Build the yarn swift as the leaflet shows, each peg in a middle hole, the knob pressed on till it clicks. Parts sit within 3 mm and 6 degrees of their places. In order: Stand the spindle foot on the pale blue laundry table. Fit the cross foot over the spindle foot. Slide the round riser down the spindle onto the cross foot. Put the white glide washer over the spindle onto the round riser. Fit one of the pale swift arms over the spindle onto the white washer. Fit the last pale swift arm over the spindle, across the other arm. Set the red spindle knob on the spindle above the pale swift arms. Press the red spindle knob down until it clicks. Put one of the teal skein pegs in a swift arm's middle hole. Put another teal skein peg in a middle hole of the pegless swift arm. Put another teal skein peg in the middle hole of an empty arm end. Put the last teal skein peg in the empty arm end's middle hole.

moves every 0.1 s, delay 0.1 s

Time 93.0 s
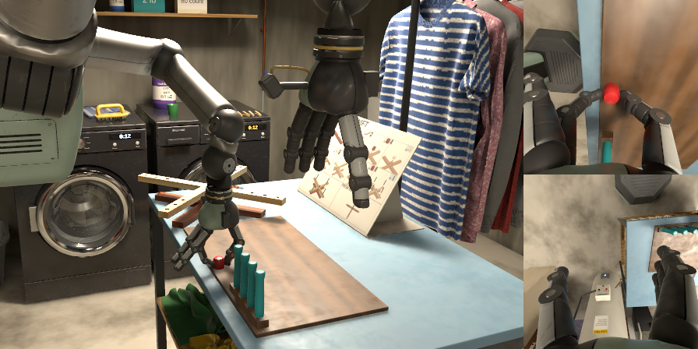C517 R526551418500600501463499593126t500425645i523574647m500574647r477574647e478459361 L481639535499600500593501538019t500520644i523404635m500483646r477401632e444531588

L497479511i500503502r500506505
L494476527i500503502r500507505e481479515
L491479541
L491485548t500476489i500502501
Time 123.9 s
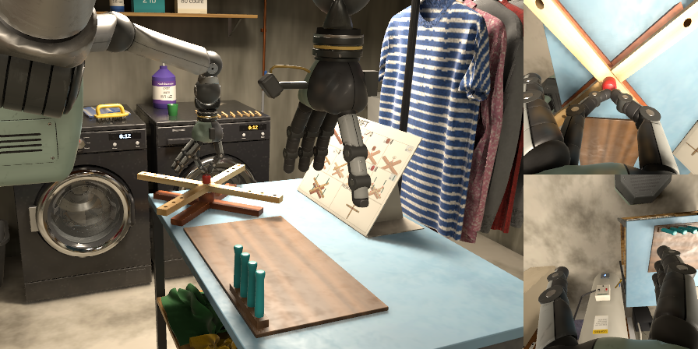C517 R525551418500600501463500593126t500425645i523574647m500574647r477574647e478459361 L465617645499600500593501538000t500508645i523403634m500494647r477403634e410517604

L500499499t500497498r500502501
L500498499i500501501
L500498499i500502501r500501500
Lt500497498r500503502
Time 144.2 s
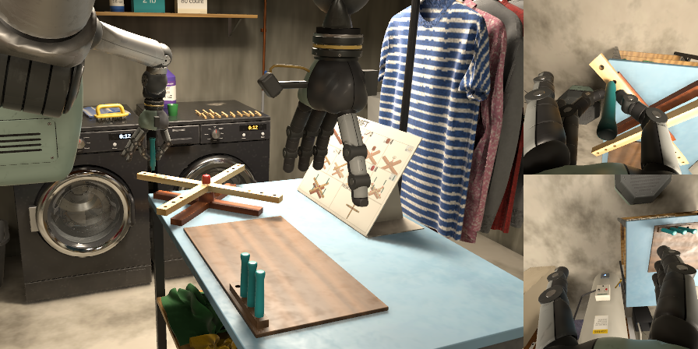C517 R525551418501600501463500593126t500425645i523574647m500574647r477574647e478459361 L421613666495600499593506537011t500515644i523414642m500486646r477421645e390516606

hold
L501499498
L503501497
L504503497
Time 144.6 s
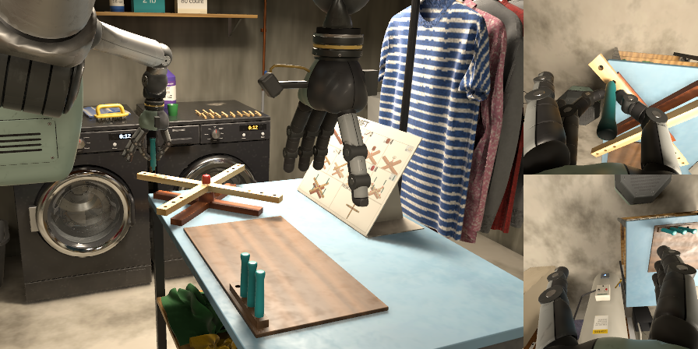C517 R525551418500600501463500593126t500425645i523574647m500574647r477574647e478459361 L421613666495600499593505537011t500515644i523414642m500486646r477421645e390516606

L502505498
L501506499
L500506499
L499506498
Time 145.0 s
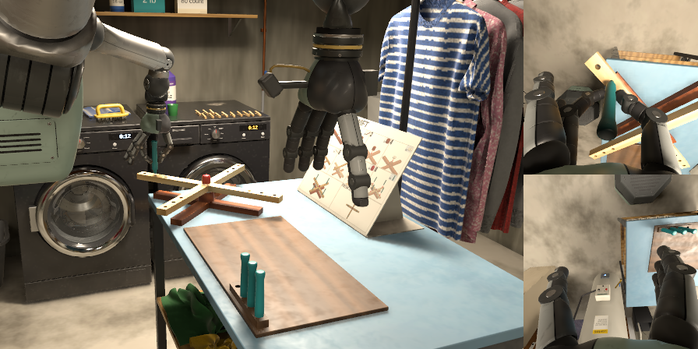C517 R525551418500600501463500593126t500425645i523574647m500574647r477574647e478459361 L422616665494600499593505537011t500515644i523414642m500486646r477421645e391517606

L499506498
L499506498500499500500
L499505497
L498504496500498500500
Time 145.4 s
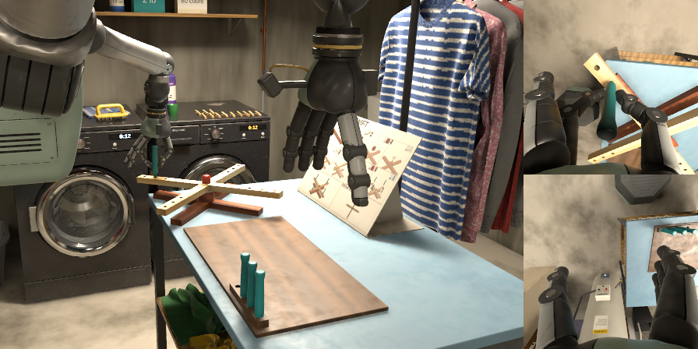C517 R525551418501600501463500593126t500425645i523574647m500574647r477574647e478459361 L422619665494600499592505538011t500515644i523414642m500486646r477421645e392518606

L498502496
L498500496500498500500
hold
hold
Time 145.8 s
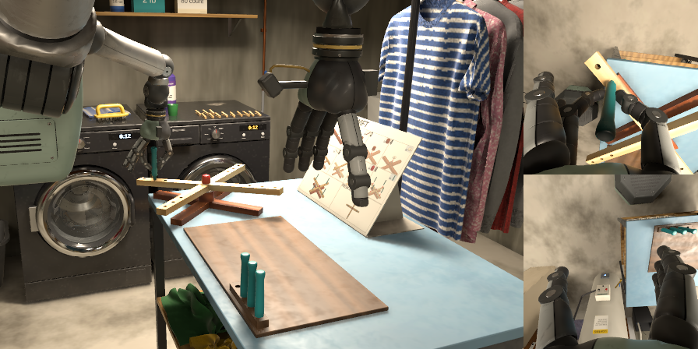C517 R525551418501600501463500593126t500425645i523574647m500574647r477574647e478459361 L422620664494600499591506540011t500514644i523414642m500486646r477421645e391519606

hold
L499495498
L499490498
L499486499
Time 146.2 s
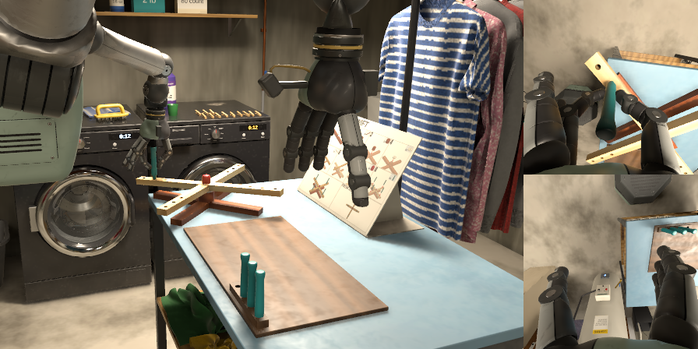C517 R525551418500600501463500593126t500425645i523574647m500574647r477574647e478459361 L422619664494600499591506541011t500514644i523414642m500486646r477421645e390519606

L500485500
L501487501
L502489502
L501493501
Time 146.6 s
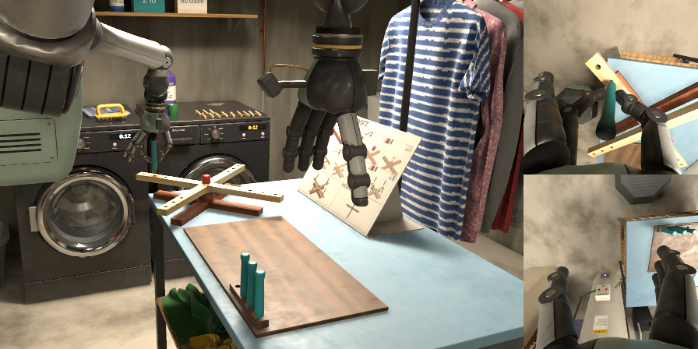C517 R525551418501600501463500593126t500425645i523574647m500574647r477574647e478459361 L422614665495600499591506540011t500514644i523414642m500486646r477421645e390517606

L500497500
hold
hold
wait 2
L500498497
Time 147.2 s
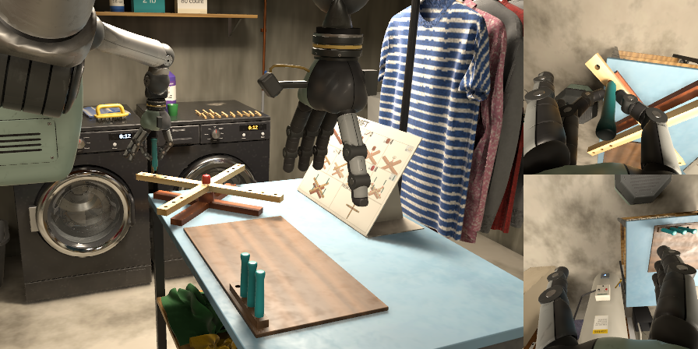C517 R525551418501600501463500593126t500425645i523574647m500574647r477574647e478459361 L422613665494600499591506540011t500514644i523414642m500486646r477421645e391516606

hold
hold
hold
L499500496
L499502493
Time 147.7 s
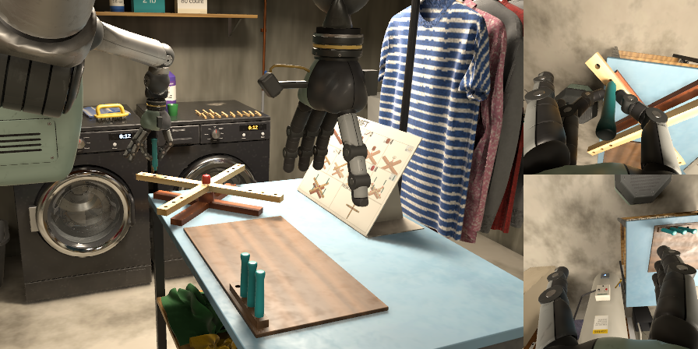C517 R525551418501600501463500593126t500425645i523574647m500574647r477574647e478459361 L423613665494600499591506540011t500514644i523414642m500486646r477421645e390516606

L498504495
L498506498
L499506499
L500506499
